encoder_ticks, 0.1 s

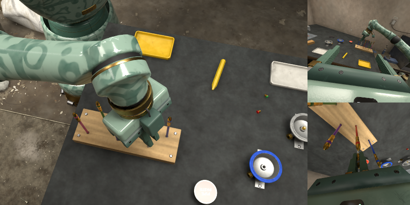R joints 129 20 -91 59 127 -106 64, 737 -151 110, 28 5 -96, -17 99 0, 7. L joints -47 72 100 141 141 -35 173, 455 259 241, 67 -74 -10, -74 -67 6, 110. Torso joints 104. Camera 861 -239 627, -32 24 -92, 60 80 0
3513,2276,1017,2722,3487,838,2773,7,1509,2873,3189,3654,3648,1645,4017,110,104

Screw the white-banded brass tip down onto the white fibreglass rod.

3566,2224,896,2689,3529,830,3128,4,1508,2872,3186,3654,3647,1646,4015,110,105
